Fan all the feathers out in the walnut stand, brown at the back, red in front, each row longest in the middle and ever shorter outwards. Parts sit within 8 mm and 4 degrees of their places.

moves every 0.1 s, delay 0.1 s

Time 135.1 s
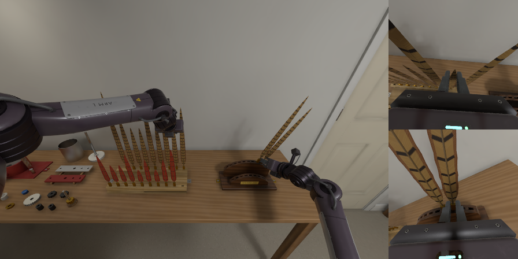C532 R589636385480546587591541499011e584626254 L475597395501571571600500499016e420532297 E500531

hold
hold
R498500499
R499498498 L498498499
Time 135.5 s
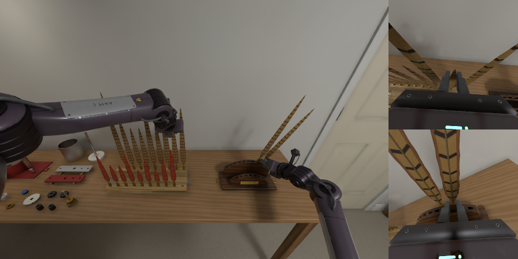C532 R588636385480546586591541499015e583626254 L475597395501571570600500499016e420532296 E500531

R500496490 L498492499
R500495482500500499500e498504490 L499484498
R495492475 L499475497
R486490472500500498511 L499471494
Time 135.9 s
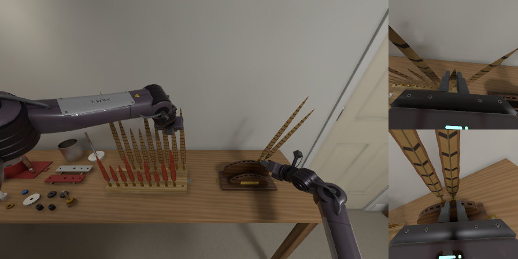C532 R588635380481546586591541498015e583627251 L475592395501571570600500498016e420530295 E500531

R470491478500500495500 L499476484
R455492485500500493500e485509486 L501484474e492489490
R448493489500500493500e482509489 L508491471e497490493
R446496490501500493500e486507489 L519495471e506492498
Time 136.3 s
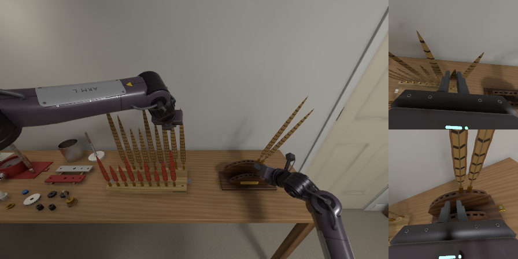C532 R574632372484548586594533498021e579631243 L476583388501571571600500499016e418525292 E500531

R446499491501500492500e491504490 L535497477e521494504
R446502491500500492500e497502495 L546497483e534496508
R447503492500500492500e503499502 L549497487e539497508
R447503492501500493500e508496510 L545498488e538498506
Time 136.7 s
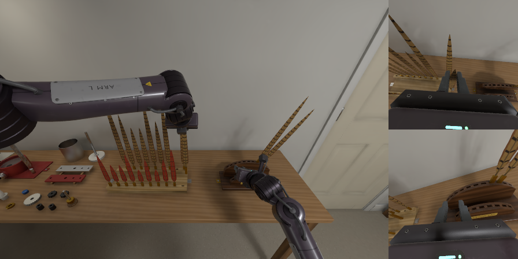C532 R550632369490550586598522499026e575633238 L492582379501571570600500499016e426522293 E500531

R446502492501500493500e509493520 L533498490
R445503491500500492500e506492531 L521498492
R444503491500500492500 L508498496
R445503492500500493500e501482552
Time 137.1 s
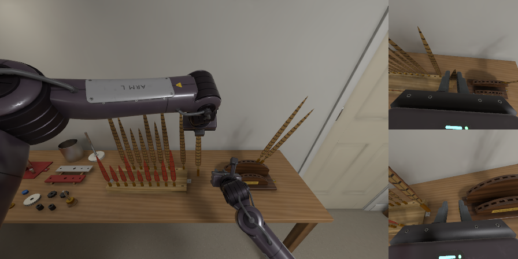C532 R526633366496550586599511499026e579630246 L505581375501571570600500499016e438521294 E500531

R450504494500500493500e499475556
R458504497501500494500e493474551
R472505507501500497500e486486531
R486505517500500499500e482499511 L500499498
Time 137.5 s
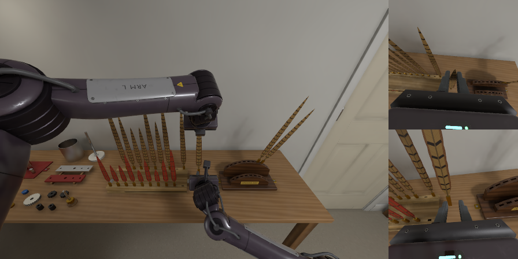C532 R507635365501549587600501499026e579620268 L505581375501571570600500499016e439521294 E500531

R494505519e484505501
R498504515e488505499
R500502508
R499500502
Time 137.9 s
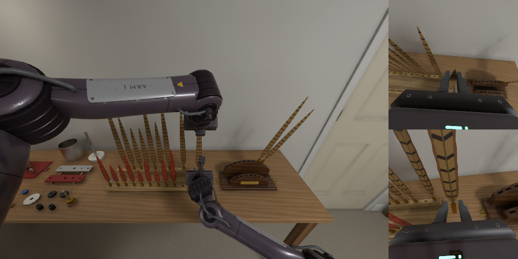C532 R505637373501550587600501498026e573620272 L505581375501571570600500499016e439521294 E500531

hold
hold
R500498499500500499481
R500499499
R500499499500500500500
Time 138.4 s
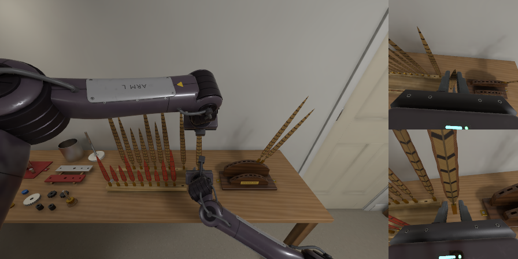C532 R505637374501550587600500499026e573620272 L505581375501571570600500499016e439521294 E500531

hold
hold
hold
L500500498501500500512
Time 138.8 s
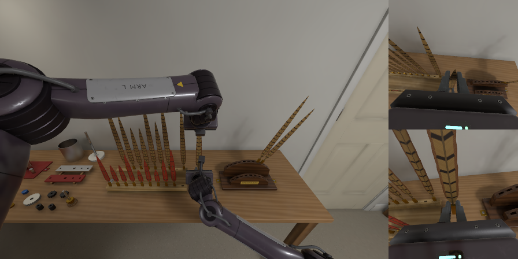C532 R505637374501550587600500499011e573620272 L505581375501571570600500499016e439521294 E500531

hold
R499499499500500500504
L499499499
hold
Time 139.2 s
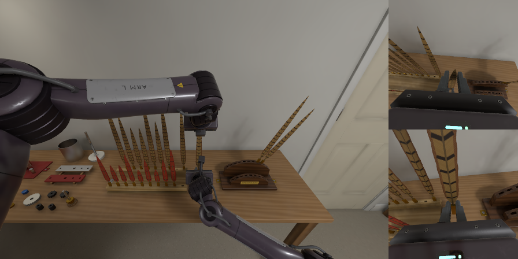C532 R505638374501550587600500499011e573620272 L505581375501570571600500499028e439521294 E500531

R500499498
R500499499 L500499498
R501497506500500501500 L500499494
R504495512500500503500 L499498489
R516492509500500504500 L499497482
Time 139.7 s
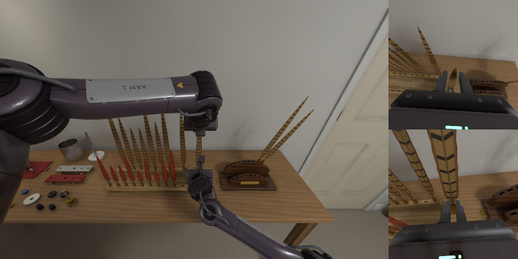C532 R505637375501550587600501499011e572620272 L505581374501570571600500499028e439521294 E500531

R529490504501500506500 L497497477
R542488500500500507500e515513470 L493499481
R549487498500500508500e512514465 L486501489
R551486498500500509500e507513466 L476505499
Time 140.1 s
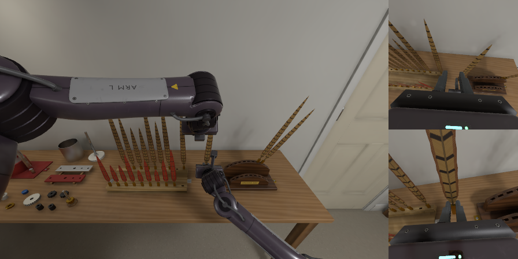C532 R517633378497550587600509499011e577624264 L504581366501570571600500499028e435519293 E500531

R551486499500500509500e501512471 L468507506
R552486499500500508500e496510477 L463508509
R553486499500500508500e492508485 L461508510
R553486499500500508500e492505493 L461507509
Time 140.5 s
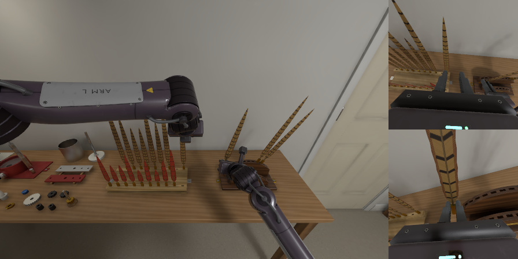C532 R540628377490549587597522499011e578629250 L491583369501570571600500499028e423521292 E500531

R553488498500500508500e495501501 L461507509
R553492499500500508500e501498506 L462507510
R554495500500500508500e507495509 L462508510
R554500501500500508500e512493511 L462508510
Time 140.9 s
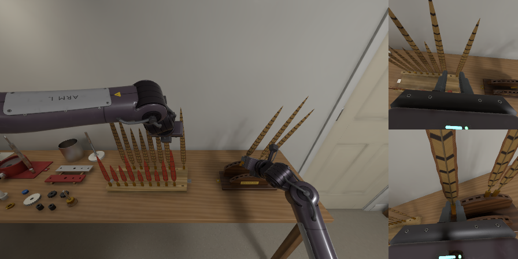C532 R563623376484547587594535499011e576631248 L474587374501570571600500499028e410525289 E500531

R553503502500500509500e516491511 L461508509
R552507502499500508500e518489511 L462507509
R551508503500500507500e518487512 L462507509
R542508507500500506500 L462507510
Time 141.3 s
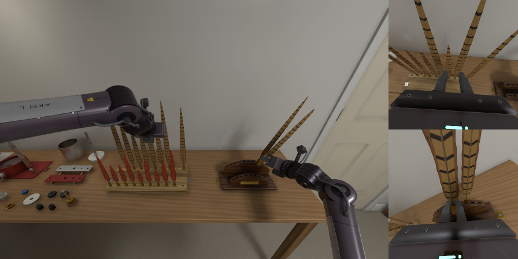C532 R587625377478545586589547499011e583627252 L458591378501570571600500499028e399529284 E500531

R529507511500500505500 L462508509
R513506516 L464507508e487508491
R501506518 L468506507e491505493
R495507512 L477503505
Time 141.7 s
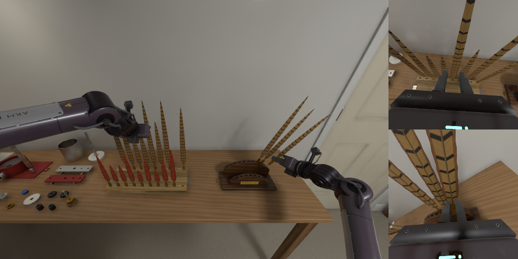C532 R600629382474543586585553499011e588622257 L442594383501571571600500499028e391534279 E500531

R494507504 L487502502
R496505499 L494500500
R498501498
hold
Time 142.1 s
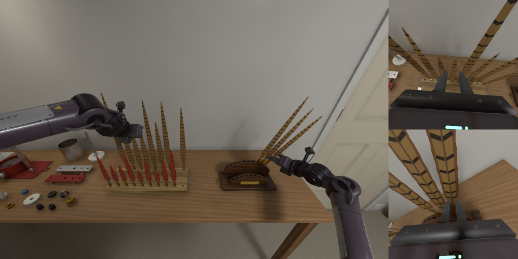C532 R599632386474543586585553499011e587622259 L435596385501570571600500498028e389535277 E500531

hold
hold
hold
R500499499 L500504505
